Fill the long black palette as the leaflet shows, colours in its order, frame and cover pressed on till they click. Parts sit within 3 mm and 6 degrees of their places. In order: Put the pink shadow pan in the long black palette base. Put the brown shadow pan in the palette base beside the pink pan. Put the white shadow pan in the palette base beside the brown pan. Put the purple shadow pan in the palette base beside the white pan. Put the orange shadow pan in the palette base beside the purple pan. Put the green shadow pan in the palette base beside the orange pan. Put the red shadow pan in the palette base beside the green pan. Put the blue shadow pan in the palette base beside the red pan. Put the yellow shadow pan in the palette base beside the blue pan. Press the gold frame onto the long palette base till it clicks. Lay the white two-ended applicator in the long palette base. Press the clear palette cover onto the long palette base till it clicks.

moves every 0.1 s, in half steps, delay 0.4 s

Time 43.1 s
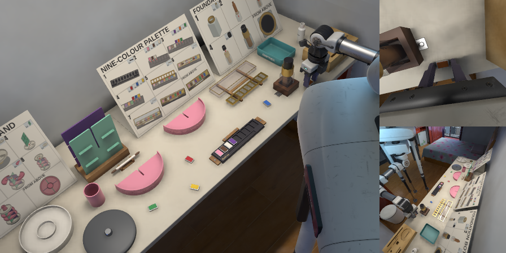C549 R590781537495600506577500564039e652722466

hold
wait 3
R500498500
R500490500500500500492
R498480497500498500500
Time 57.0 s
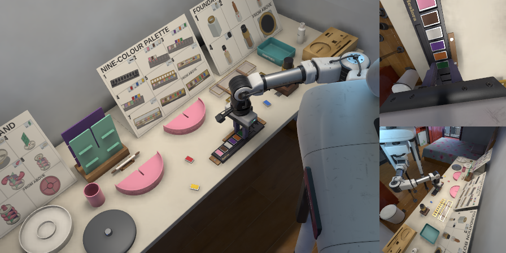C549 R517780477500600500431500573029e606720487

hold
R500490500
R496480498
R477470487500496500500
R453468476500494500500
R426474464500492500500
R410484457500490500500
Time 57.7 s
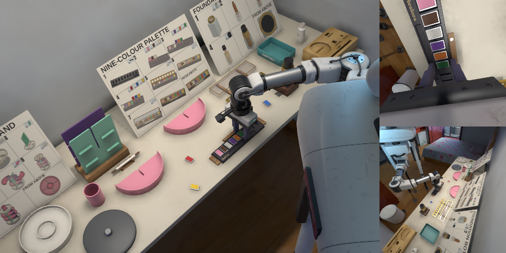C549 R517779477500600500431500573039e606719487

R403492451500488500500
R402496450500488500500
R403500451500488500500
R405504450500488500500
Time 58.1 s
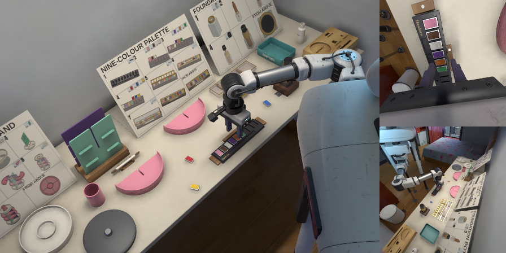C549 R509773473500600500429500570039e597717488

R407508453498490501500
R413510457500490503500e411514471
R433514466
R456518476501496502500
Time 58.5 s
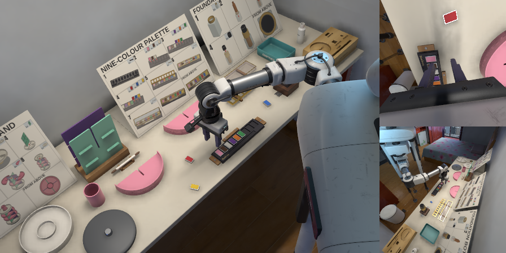C549 R489772463501600500423500564039e575716486

R480518490
R493510498
hold
hold
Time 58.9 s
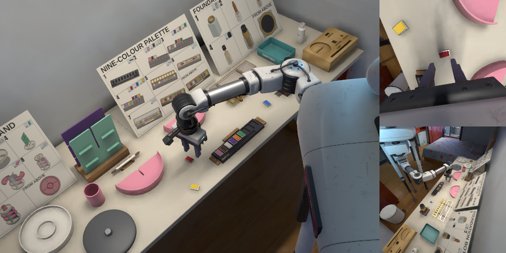C549 R472774454500600500419500559039e558717481

hold
R500510500
R501520502
R501524502
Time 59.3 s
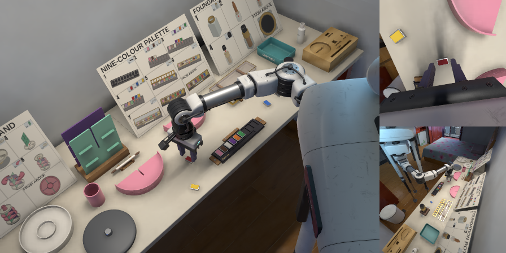C549 R469777453500600500419500558039e555719479

R501518502
R502510499
hold
hold
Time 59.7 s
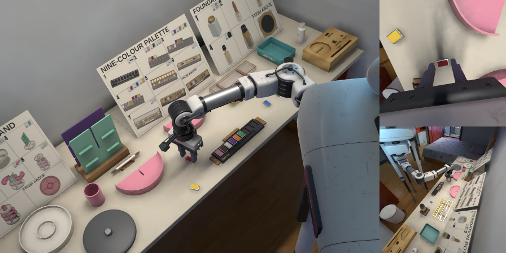C549 R469779453500600500419500558039e555719479

hold
R500500500500500500485
hold
hold
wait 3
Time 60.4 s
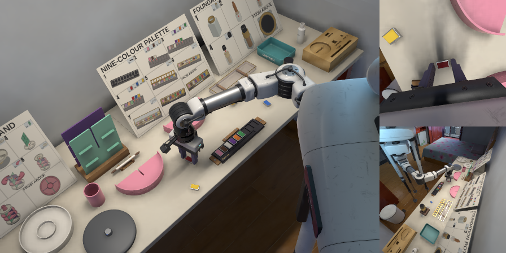C549 R470781453500600500419500558039e555721480

R499494498
R499486498500500500492
R507472505500502500500
R523458513
R545456525500506500500
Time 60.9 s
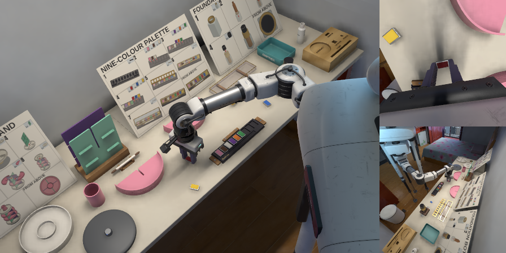C549 R470781453500600500419500558029e555721480

R570468537500508500500
R586484547499510498500
R591490551499510498500
R592494549499510498500
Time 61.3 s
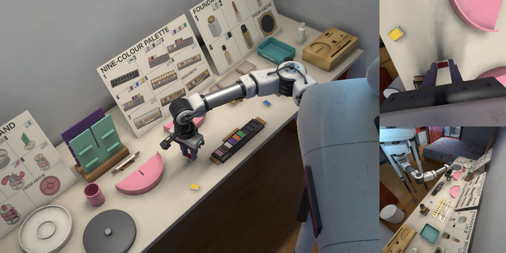C549 R472775455500600500419500559029e560717482

R594498548500510500500
R592502549500510500500e599506509
R592506549499510498500e598512504
R590510549499510498500
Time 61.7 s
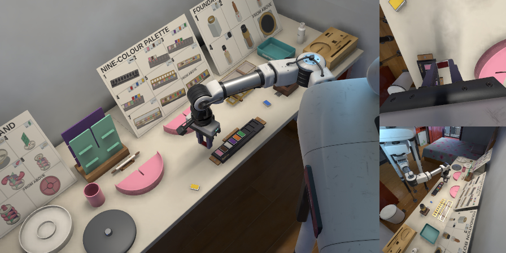C549 R487771463500600500423500564029e574716486

R586512547502508499500
R571520538502506499500
R548522526
R526522513499502498500
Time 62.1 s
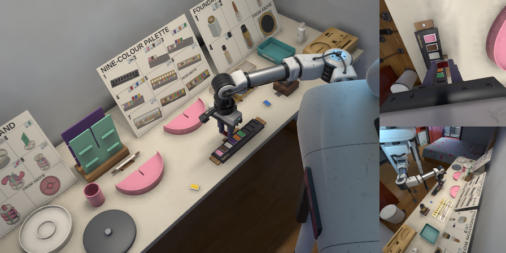C549 R506772472500600500428500569029e594717488

R509516505
R501508502
hold
hold
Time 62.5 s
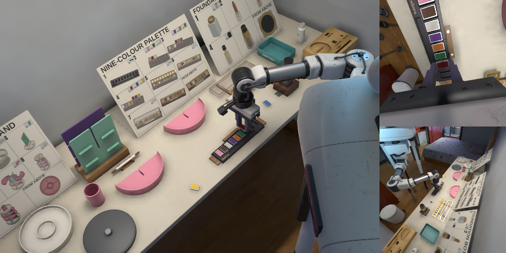C549 R520775480500600500431500573029e610718487

hold
R500502500
R500506500
R500510500
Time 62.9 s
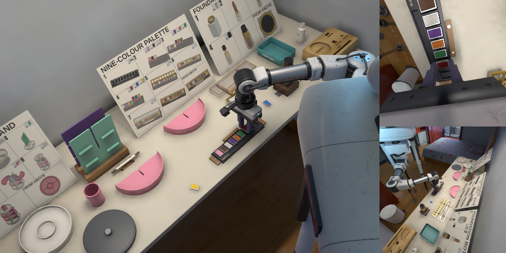C549 R521777481500600500431500573029e611719486

R500510500
R500510500
R500508500
R500506500
hold
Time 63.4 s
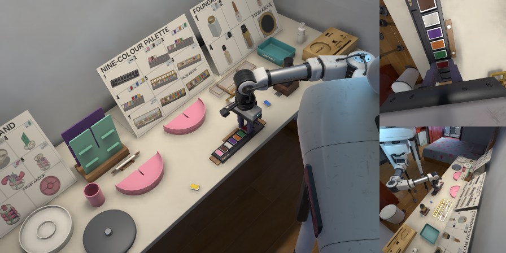C549 R521778481500600500431500573029e611720486

hold
hold
R500500500500502500510
hold
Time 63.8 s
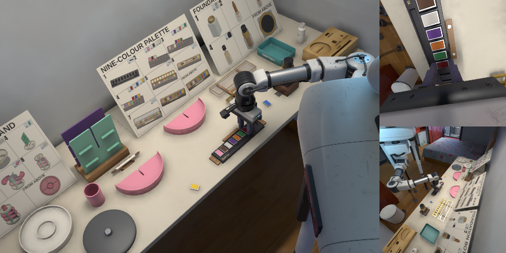C549 R521780481500600500431500573029e611720486

hold
hold
hold
hold
hold
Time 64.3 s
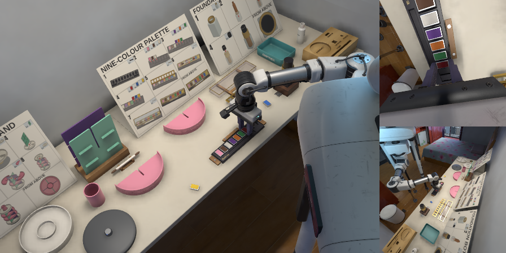C549 R521780481500600500432500573029e611721486

hold
R500490500
R502480503
R516470520500502500500
R531470542500506500500
R546476565500510500500
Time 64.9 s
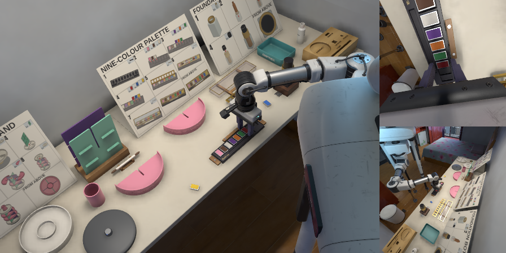C549 R521780481500600500432500573039e611721486

R555486579500510500500
R560494585500512500500
R560500585500512500500
R558504584500512500500
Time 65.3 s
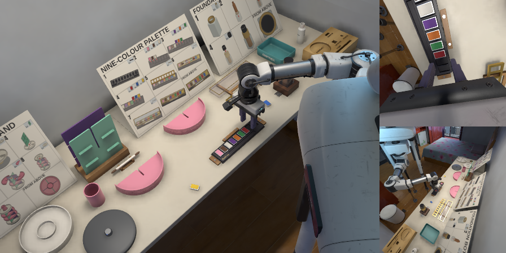C549 R527774488500600500435500576039e616717485

R555508576500510500500
R541514559502508499500
R527518537
R512514519
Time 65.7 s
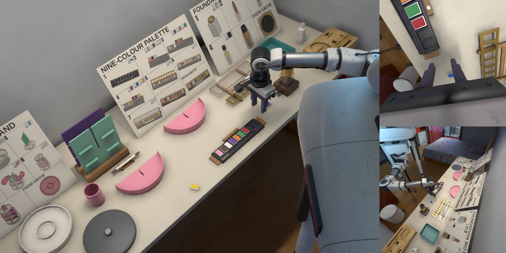C549 R539773505500600499441501581039e625717482

R503510508501500502500
Re500508500
hold
hold
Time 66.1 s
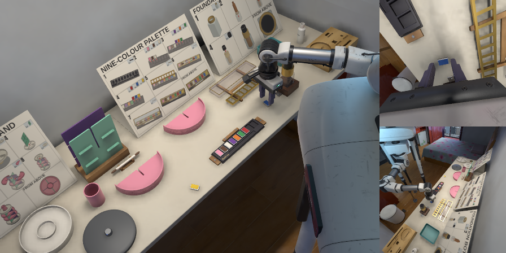C549 R545776514500600500444501583039e628717481

hold
hold
R500510497
R502520496
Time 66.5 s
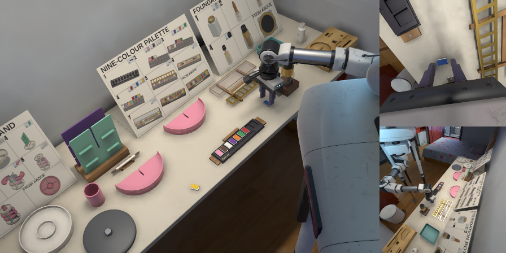C549 R545777514500600500444500583039e628719481

R502524499
R500518500
R500510500
hold
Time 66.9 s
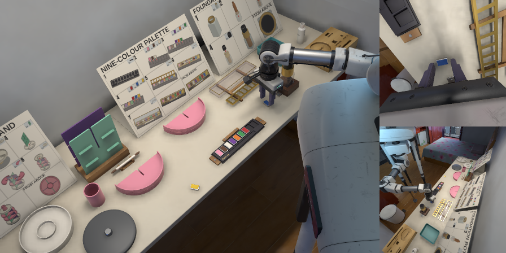C549 R545778514500600500444500583039e628719481

hold
hold
R500500500500500500485
hold
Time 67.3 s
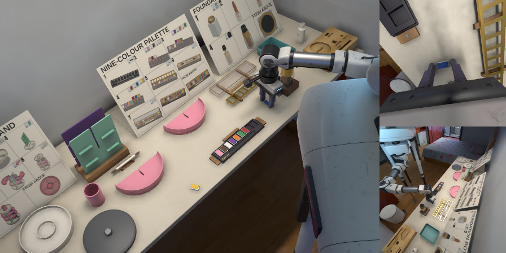C549 R545781514500600500444500583039e629721481

hold
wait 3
R500494500500500500492
R500486500
R495472494500498500500
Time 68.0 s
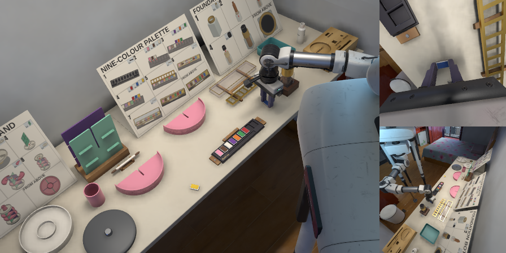C549 R545781514500600500444500583029e629721481

R488458481500496500500
R475458461500494500500
R459472438499490498500
R447488422499488498500e470500514
R443496418500486500500
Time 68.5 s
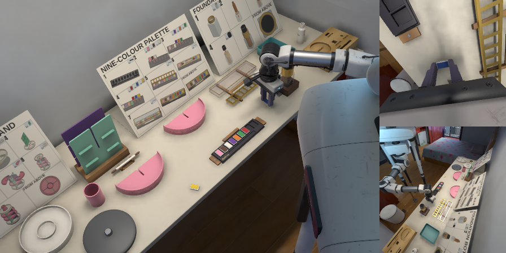C549 R544777513500600500443500582029e628718481

R447504420500488500500
R449510423498488501500
R458514437498490501500
R471520457
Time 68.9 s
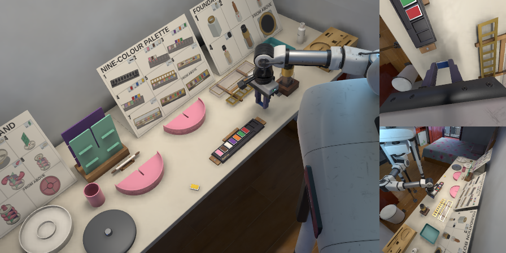C549 R536772500500600500438500578029e623717483

R485522478
R495516491
R500508500
R501502502
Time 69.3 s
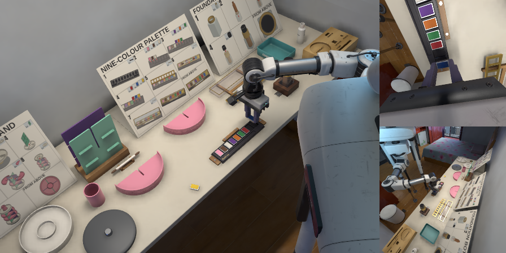C549 R527774487500600500432500573029e617717485

hold
hold
R500502500
R500506500
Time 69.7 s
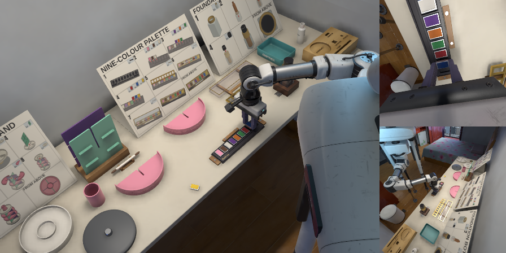C549 R526777485500600500432500573029e616719485

R500510500500498500500
R500512500
R500510500
R500508500
R500506500
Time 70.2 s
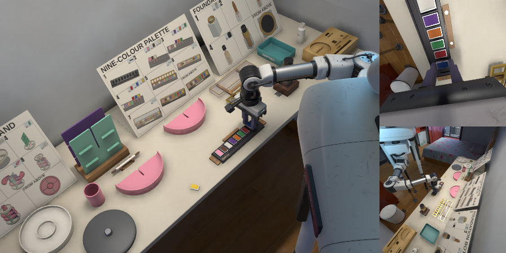C549 R526778485500600500432500573029e616719485

hold
hold
hold
R500500500500500500510
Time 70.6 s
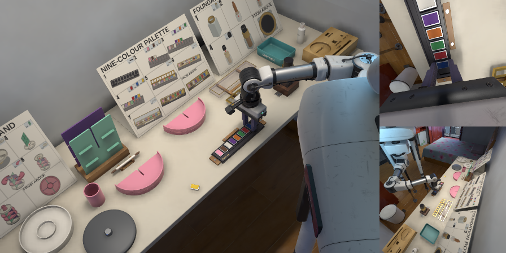C549 R526780485500600500431500572029e616720485

hold
hold
hold
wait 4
R500490500
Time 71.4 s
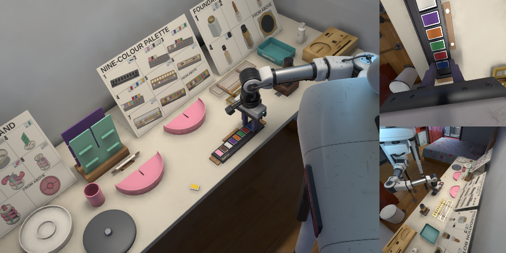C549 R526780485500600500431500572039e616720485

R498480497
R481468476500496500500
R461466454500490500500
R442472433500484500500
R431480422500480500500
R428488415500480500500e408498509
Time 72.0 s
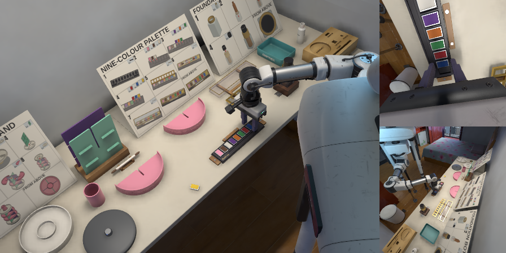C549 R525778485500600500431500572039e615719485

R426490413500480500500
R426494413500480500500
R426496413500478500500
R426500413500480500500
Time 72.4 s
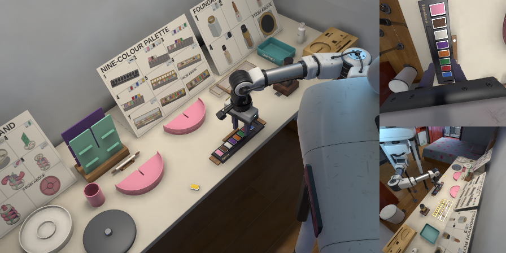C549 R515772473500600500424500565039e604716487

R428504415500480500500
R428508415498480501500
R428510415498480501500
R429510416500480500500
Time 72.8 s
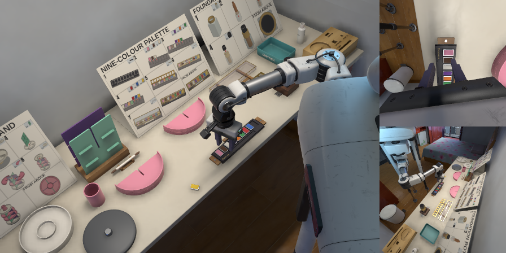C549 R498771453500600500415500552039e579715487

R432512421500482500500
R447516440500488500500e432514469
R466520460500494503500
R482516481
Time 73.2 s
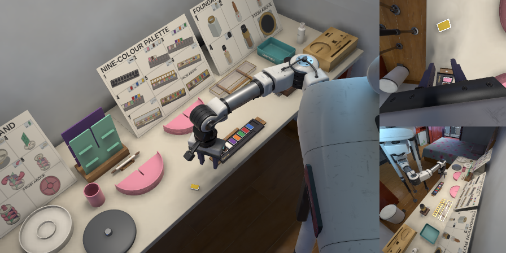C549 R485772438500600500409500541039e563715483

R494510492
R500504500500500500500
hold
hold
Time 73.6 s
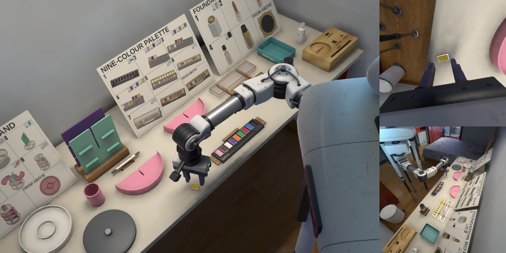C549 R475775425500600500406500533039e548717476

R500500500
hold
R500506500
R501516502500498500500
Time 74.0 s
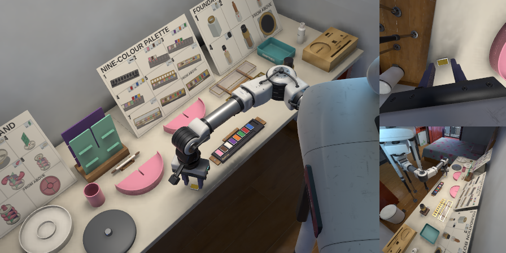C549 R474777424500600500405500533039e548718476

R502522503
R501520502
R500514500
hold
hold
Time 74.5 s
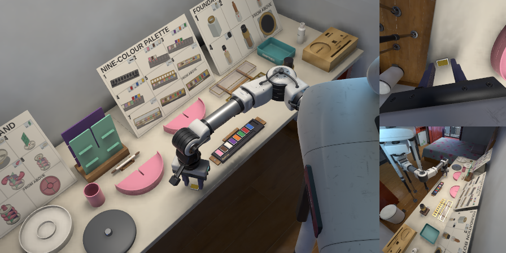C549 R474779425500600500405500532039e548719476

hold
R500500500500500500485
hold
hold
